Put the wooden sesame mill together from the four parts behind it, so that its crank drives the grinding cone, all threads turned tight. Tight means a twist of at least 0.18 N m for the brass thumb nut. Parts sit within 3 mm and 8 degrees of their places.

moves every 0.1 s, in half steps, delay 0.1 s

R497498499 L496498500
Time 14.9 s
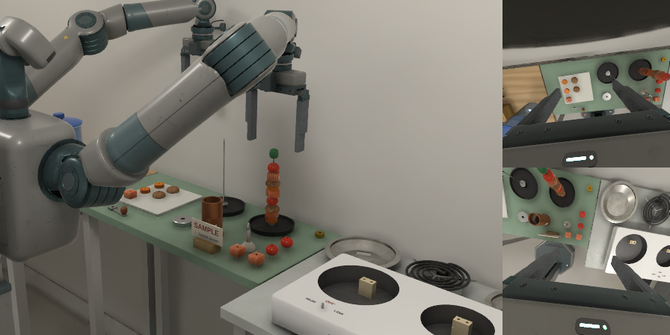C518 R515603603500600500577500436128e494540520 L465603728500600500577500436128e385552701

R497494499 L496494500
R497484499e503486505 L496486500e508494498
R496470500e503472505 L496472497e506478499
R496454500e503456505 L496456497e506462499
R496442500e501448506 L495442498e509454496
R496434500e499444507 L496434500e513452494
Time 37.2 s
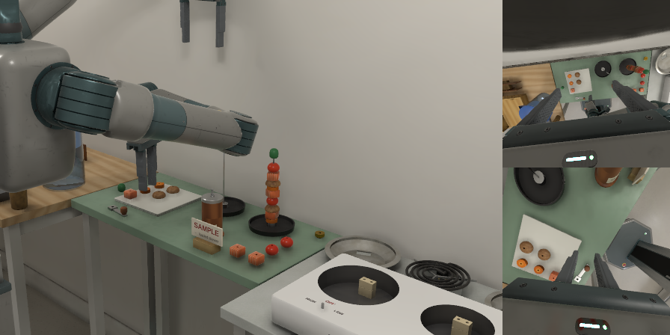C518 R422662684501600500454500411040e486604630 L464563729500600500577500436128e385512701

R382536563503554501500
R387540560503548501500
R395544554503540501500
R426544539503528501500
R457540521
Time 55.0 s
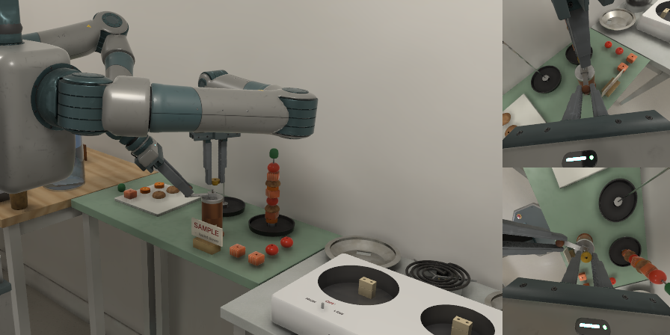C518 R476647655501600500591500541026e522579584 L461652652566574511516500401020e397553710

hold
hold
hold
R497502499
R497506499
R498510496
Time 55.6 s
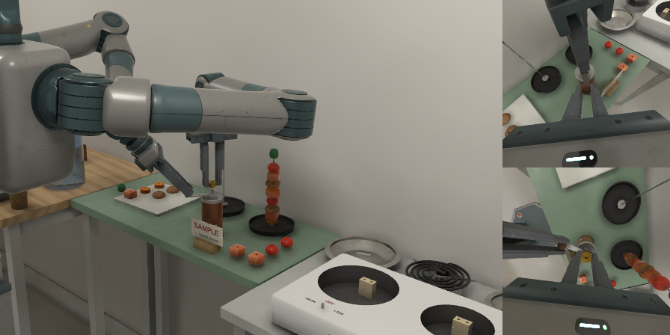C518 R476648655500600500591500541026e522580584 L461652652566574511516500401020e397553710

R497512499502500499500
R497514499
R497512499
R497508499
hold
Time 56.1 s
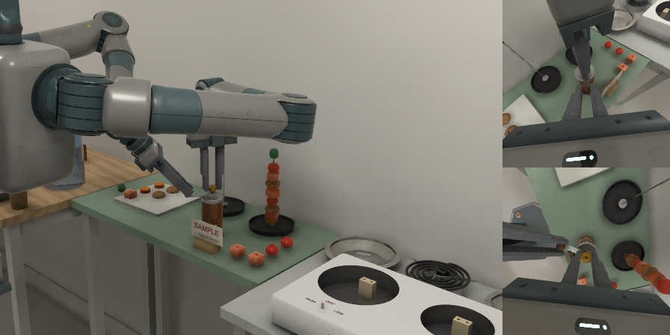C518 R476651655500600500591499541026e522582584 L461652652566574511516500401020e397553710

hold
R497502499500546500500
R497502499500592500500
R497502499500628500500
R497502499500638500500
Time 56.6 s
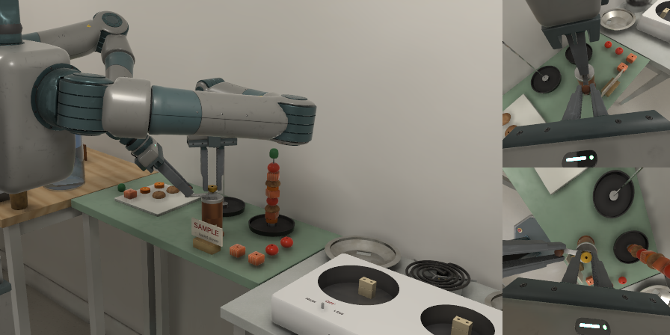C518 R476651655501600500600499502026e521583583 L461652652566574511516500401020e397553710

R496502500500642500500
R496502500500642500500
R496502500500642500500
R497502499502642499500e497516499
R497502499502642499500
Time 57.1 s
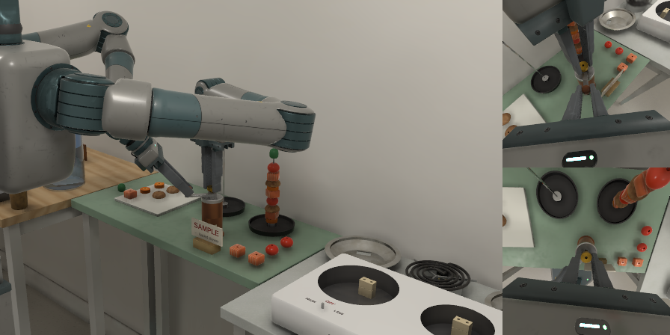C518 R476651655501600500553499415026e521587584 L461652652566574511516500401020e397553710

R497502499502642499500
R496502500501642502500
R496502500501642502500
R496502500501642502500
R496502500502642499500e496516502
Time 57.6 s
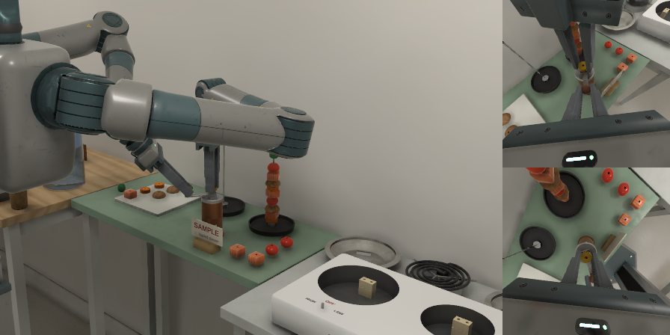C518 R476651655500600500454500411026e520590583 L461652652566574511516500401020e397553710

R496502500502642499500
R497502499500642500500
R497502499500642500500
R498502501500642500500
R496502500500642500500
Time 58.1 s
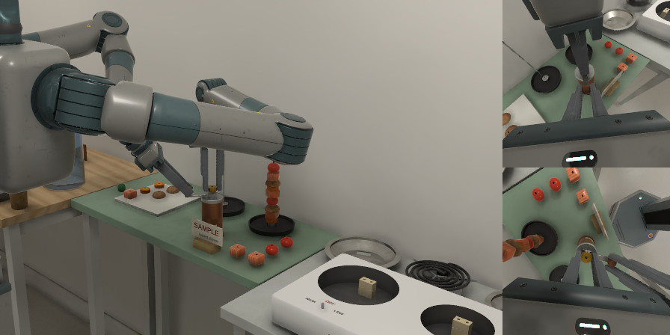C518 R476651655500600500400500494026e519594583 L461652652566574511516500401020e397553710

R496502500500642500500
R497502499502642499500
R497502499500642500500
R497502499500644500500e494520501
R497502499500644500500
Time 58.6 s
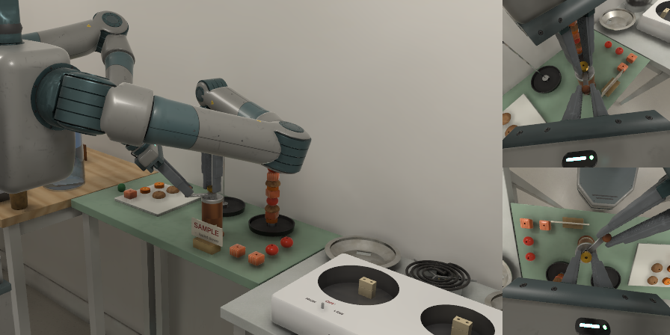C518 R476651655500600500444500583026e518599583 L461652652566574511517500401020e397553710

R497502499500642500500
R497502499500642500500
R497502499500642500500
R497502499500636500500
R497502499500596500500
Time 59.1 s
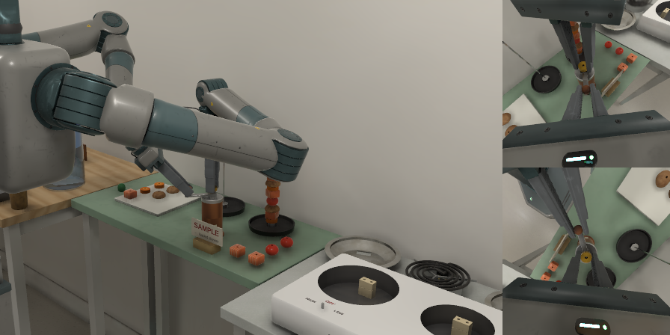C518 R476651655500600500543500590026e517603583 L461652652566574511517500401020e397553710

R496500500500552500500
hold
hold
hold
hold
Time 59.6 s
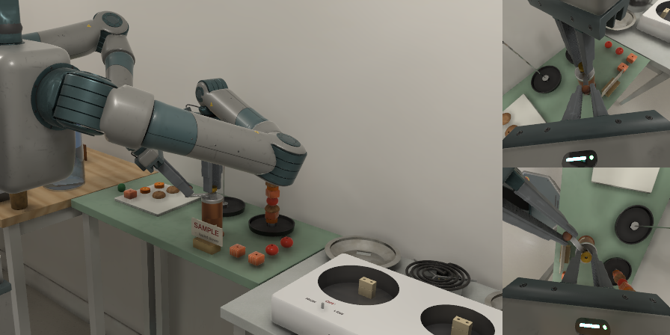C518 R476651655500600500562500578026e516605583 L461652652566574511517500401020e397553710

R497502499500454500510e513464498
R497502499500408500509
R497500499499374498500
R496496500500364500500
R497496499500360500500e507472501
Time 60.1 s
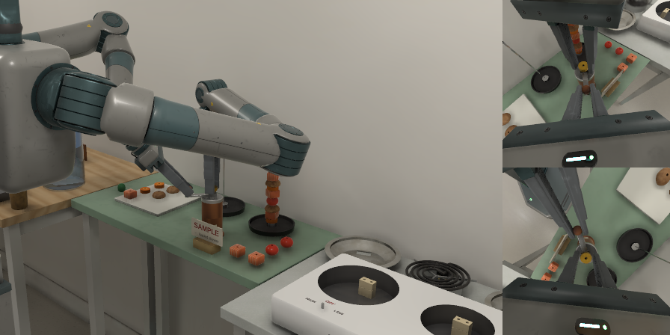C518 R476652655500600500506500600035e518598583 L461652652566574511517500401020e397553710

R497496499500360500500
R497498499500360500500
R497498499500360500500
R497498499500360500500
R497496499500360500500
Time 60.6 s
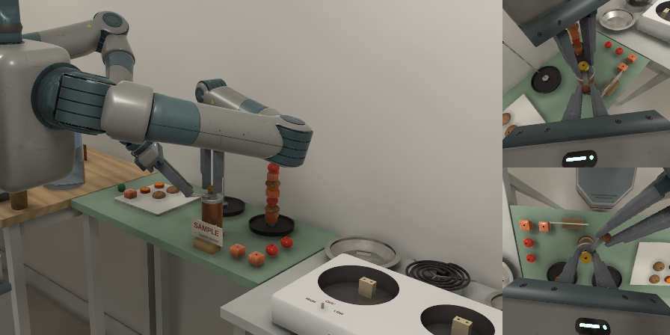C518 R476652655500600500417500556035e520594583 L461652652566574511517500401020e397553710

R497496499500360500500
R497496499500360500500
R497498499500360500500e503476505
R496498500500360500500
R496498502499358498500
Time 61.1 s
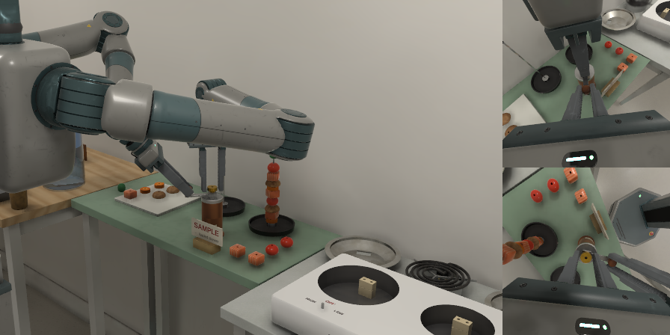C518 R476651655500600500410500457035e521589583 L461652652566574511517500401020e397553710

R497498499499358498500
R497498499499360498500
R497498499498360501500
R497498499498360501500
R498496501498360501500
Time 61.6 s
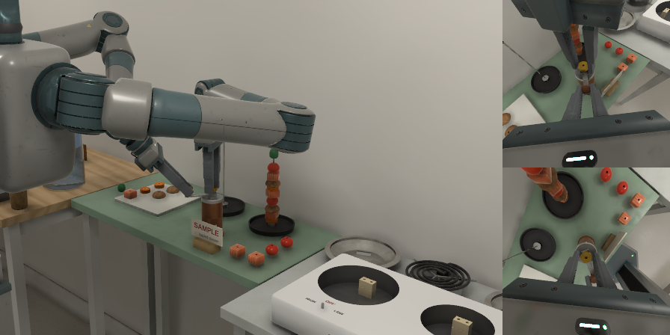C518 R476652655501600500491500400035e521586583 L461652652566574511517500401020e397553710

R497496499500360500500
R496498500500360500500
R496498500500360500500e502482504
R497498499500360500500
R497496499499360498500
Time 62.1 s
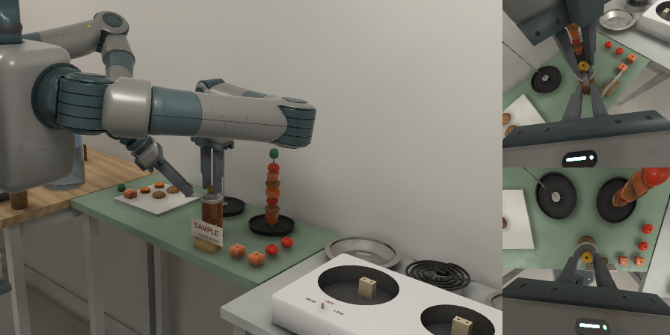C518 R476651655500600500581500441035e521583583 L461652652566574511517500401020e397553710

R497498499499360498500
R497498499499360498500
R497498499500368500500
R498496501500406500500
R497496499500456500465
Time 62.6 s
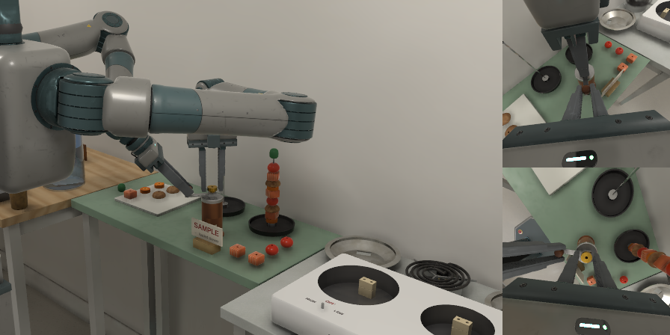C518 R476651655500600500594500533035e522581583 L461652652566574511517500401020e397553710

R496498500500528500500
R496498500500588500500e499502503
R496498500500624500500
R497498499500638500500
R497498499500640500500
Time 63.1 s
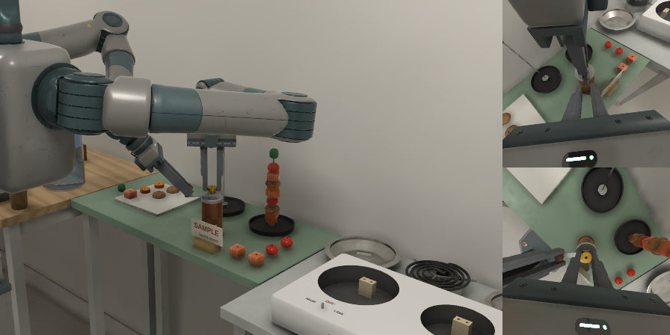C518 R476651655500600500598500479025e522581584 L461652652566574511517500401020e397553710

R497498499500642500500
R497498499500642500500
R496498500502640499500
R496498500502640499500
R496498500502640499500e498512501
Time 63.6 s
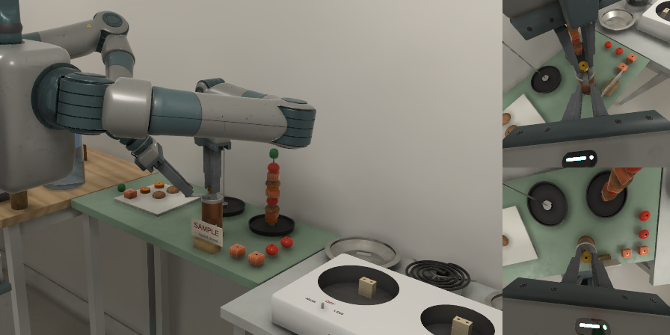C518 R476651655501600500532500405025e521585584 L461652652566574511517500401020e397553710

R496498500500642500500
R496500500500642500500
R496498500501642502500
R497498499503642501500
R497498499502642499500
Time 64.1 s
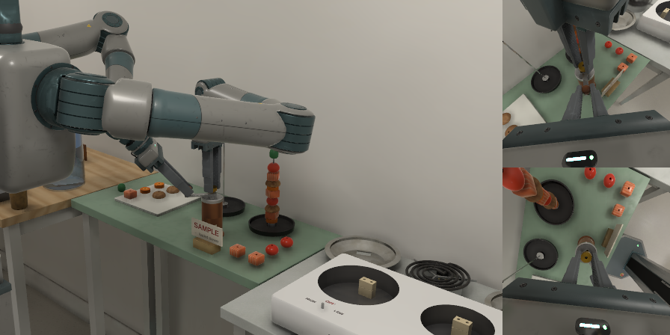C518 R476651655500600500434500425025e521588583 L461652652566574511517500401020e397553710

R497498499502640499500
R496500500500640500500e496514502
R496500500500640500500
R496498500500642500500
R496498500500642500500
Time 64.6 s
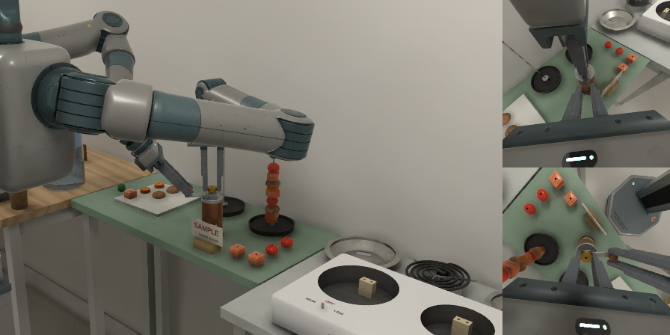C518 R476651655500600500402500519025e520591583 L461652652566574511517500401020e397553710

R496498500500642500500
R497498499502640499500
R497498499502640499500
R497500499502642499500
R497500499500642500500e495518503
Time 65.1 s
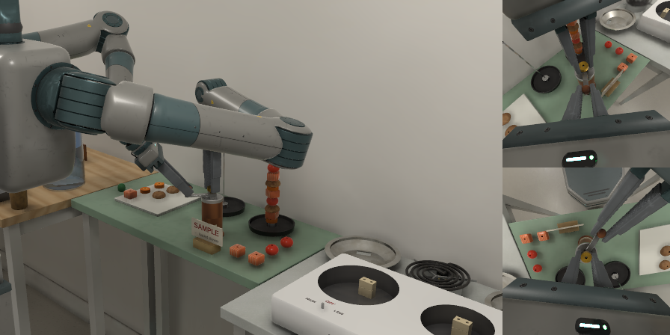C518 R476651655500600500466500594025e519596583 L461652652566574511517500401020e397553710

R496498502500642500500
R497498499500640500500
R496498500500634500500
R497498499500596500500
hold
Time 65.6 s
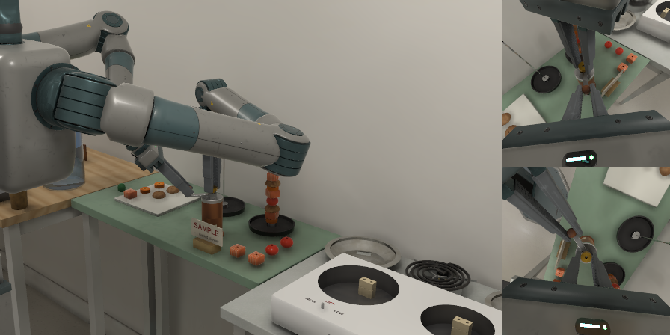C518 R476651655500600500559500581025e518600583 L461652652566574511517500401020e397553710

hold
hold
hold
R496498500500454500510
R496498500500408500500
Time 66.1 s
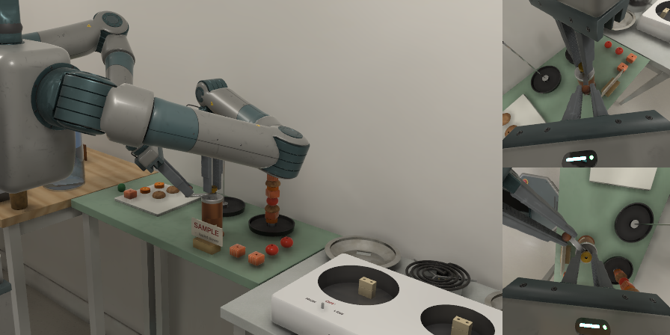C518 R476651655500600500561500580029e518600583 L461652652566574511516500401020e397553710

R497498499500372500500
R497498499500362500500
R497498499500360500500e507474501
R497498499500360500500
R497498499500360500500
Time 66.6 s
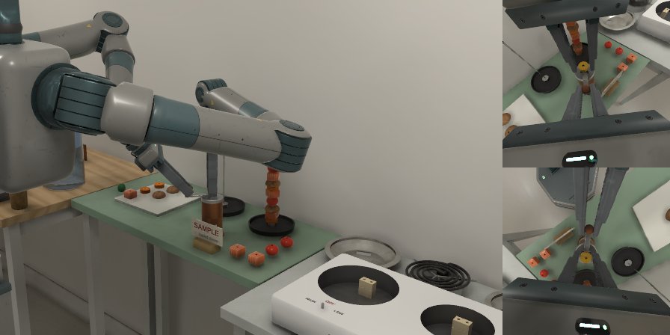C518 R476652655500600500467500595035e519596583 L461652652566574511517500401020e397553710

R497498499500358500500
R497498499500358500500
R497498499500358500500
R498498501500360500500
R496498500500360500500e503478505
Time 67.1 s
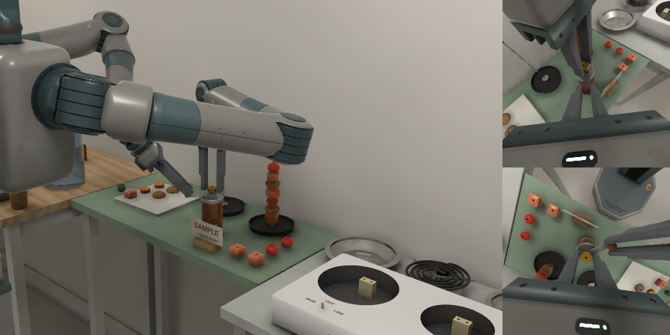C518 R476652655500600500402500520035e520592583 L461652652566574511516500401020e397553710

R496498500500360500500
R497496499500358500500
R497496499500358500500
R497498499499358498500
R497498499499360498500
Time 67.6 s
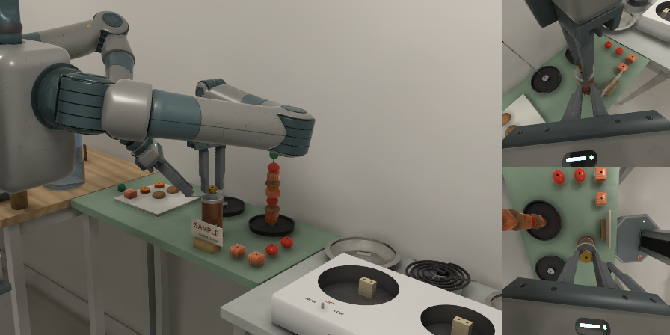C518 R476652655500600500434500425035e521588583 L461652652566574511516500401020e397553710

R496498502500360500500
R496498500498360501500
R497498499498358501500e502482504
R497498499500358500500
R498498501500358500500
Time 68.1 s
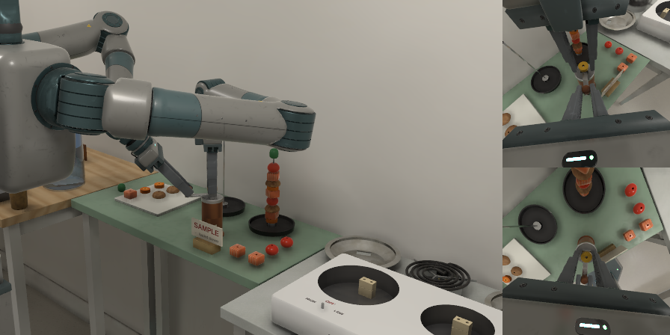C518 R476652655500600500531500405035e521585583 L461652652566574511516500401020e397553710

R497498499500360500500
R497498499499360498500
R497498499499360498500
R496498500500358500500e499482507
R496496500500358500500
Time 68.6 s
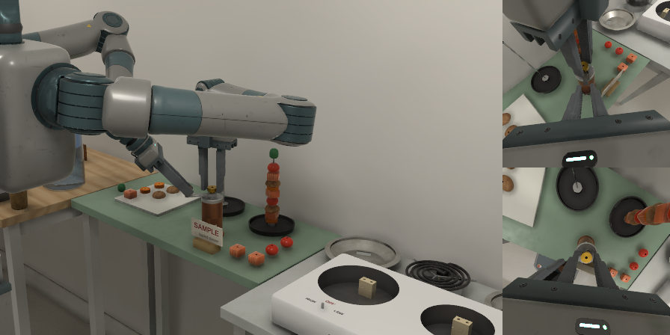C518 R476652655500600500598500478035e522582584 L461652652566574511516500401020e397553710

R497498499500366500500
R497498499500406500500
R497498499500458500464
R497498499500530500500
R497498499499586498500
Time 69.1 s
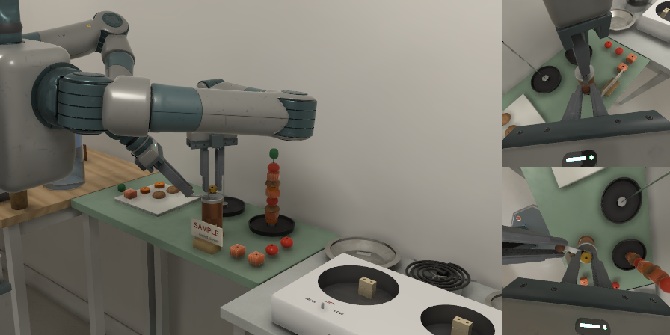C518 R476652655500600500594500533025e522580583 L461652652566574511516500401020e397553710

R497498499499624498500
R497498499500636500500
R497498499502640499500e498512501
R497498499502642499500
R496498500500642500500
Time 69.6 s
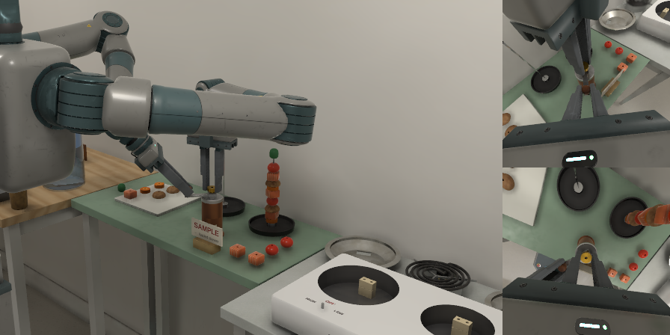C518 R476652655501600500581500442025e521583583 L461652652566574511516500401020e397553710

R496498500500642500500
R496498500500640500500
R496498500502640499500
R496498500502640499500e498512501
R496498500502642499500
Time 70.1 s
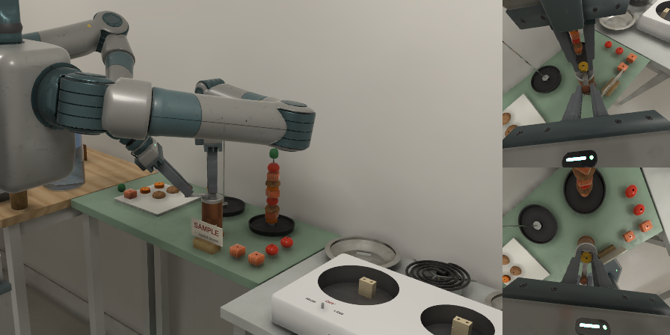C518 R476652655501600500491500400025e521586584 L461652652566574511517500401020e397553710

R496498500501642502500
R496498500501642502500
R496498500501642502500
R496498500502642499500
R496498500502640499500
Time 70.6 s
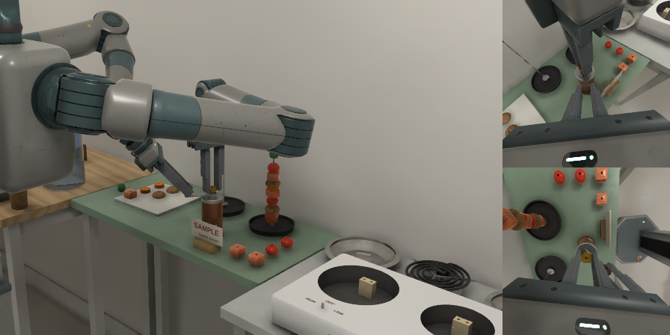C518 R476652655500600500409500458025e520590583 L461652652566574511517500401020e397553710

R496498500502640499500e496514502
R496498502500640500500
R496498502500642500500
R498498501502642499500
R497498499502642499500
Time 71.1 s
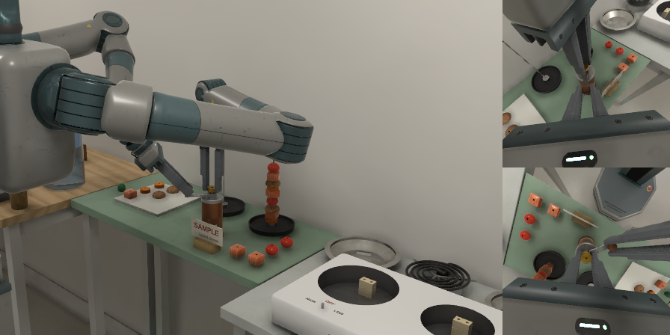C518 R476652655500600499418501557025e520593583 L461652652566574512517500401020e397553710

R497498499502642499500
R498498501502642499500
R498498501502640499500e496518500
R498498501502640499500
R497498499500640500500
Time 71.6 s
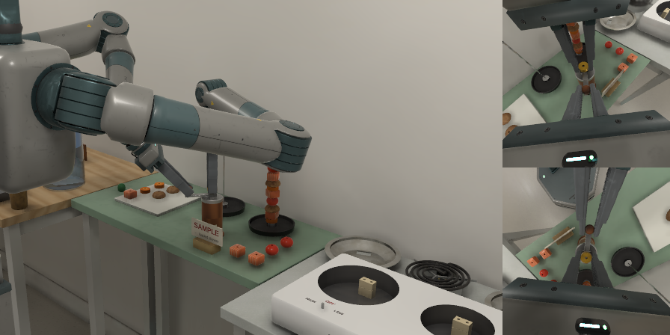C518 R476652655500600500507500600025e519598583 L461652652566574511517500401020e397553710

R497498499500634500500
R497498499500596500500
hold
hold
R496498502500504500500
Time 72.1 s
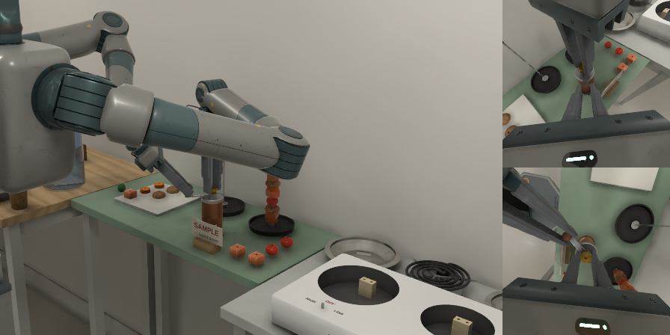C518 R476652655500600500564500577025e518601583 L461652652566574511516500401020e397553710

hold
hold
R497498499502454499510
R497498499500408500500
R497498499500372500500e507474501
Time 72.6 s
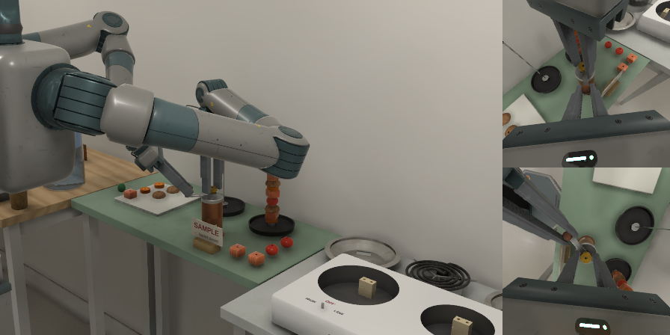C518 R476652655500600500547500588035e518600583 L461652652566574511517500401020e397553710

R497498499500362500500
R497498499500360500500
R497496499500358500500
R497498499500358500500
R497496499500358500500
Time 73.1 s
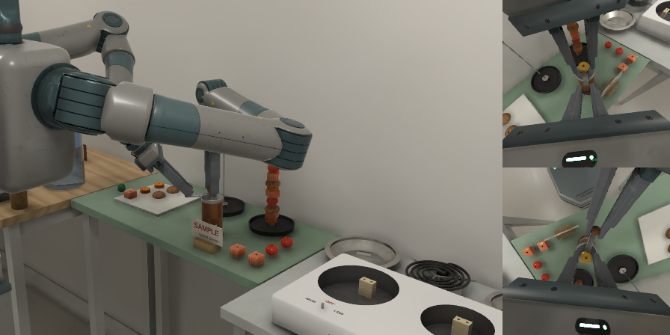C518 R476652655500600500448500586035e519595583 L461652652566574511517500401020e397553710

R497498499500360500500
R497498499500360500500
R496498500500360500500e504480503
R496498500500358500500
R497498499500358500500
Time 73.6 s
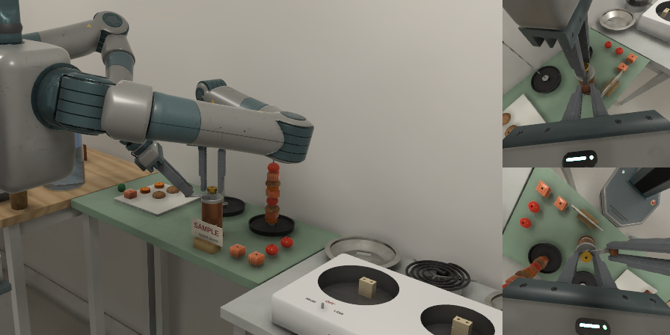C518 R476652655500600500400500499035e520591583 L461652652566574511517500401020e397553710

R497498499500358500500
R497496499500360500500
R497498499499360498500
R497498499499360498500e504480503
R496498502500358500500
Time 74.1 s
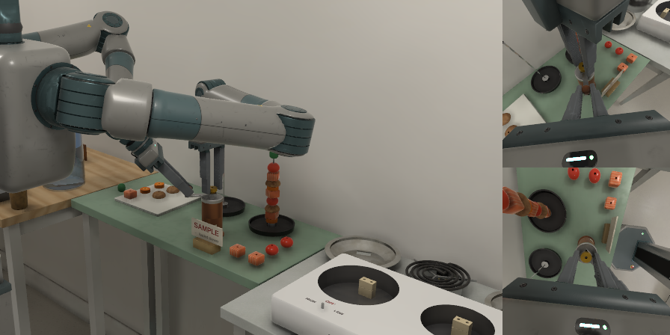C518 R476652655501600500450500413035e521588583 L461652652566574511517500401020e397553710

R496496500498358501500
R497498499498358501500
R497498499500360500500
R497498499500360500500
R497498499500360500500
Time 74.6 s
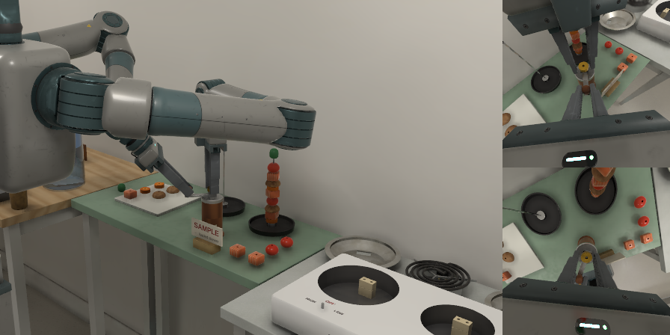C518 R476652655500600500550500413035e521584583 L461652652566574511517500401020e397553710

R497498499499358498500e502482504
R497498499499358498500
R496496500499358498500
R496498500500360500500
R497498499500368500500
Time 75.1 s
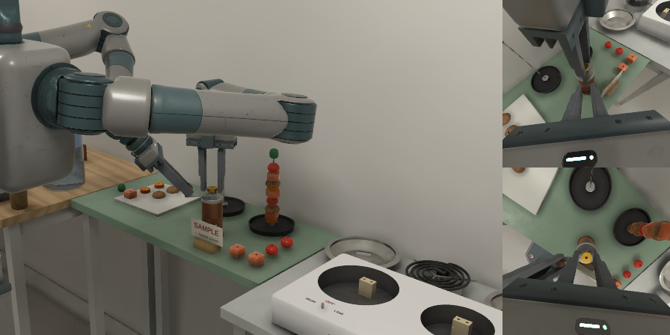C518 R476652655500600500600500499035e522581584 L461652652566574511517500401020e397553710

R498498501500406500500
R497498499499456498464
R497498499499528498500
R497498499500588500500
R497498499500624500500e500506500
